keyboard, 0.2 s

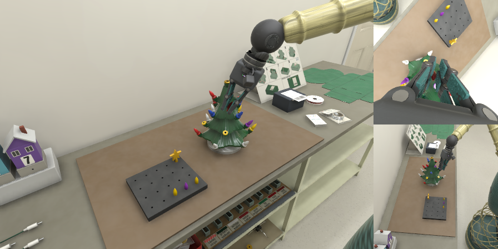R 123 351 648, -38 92 8, -81 -37 46, 11. Base. Camera 1466, -3 54 84, 100 5 0

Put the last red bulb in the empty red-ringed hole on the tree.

> d31 r10 w31 i2 q5 j3 x11
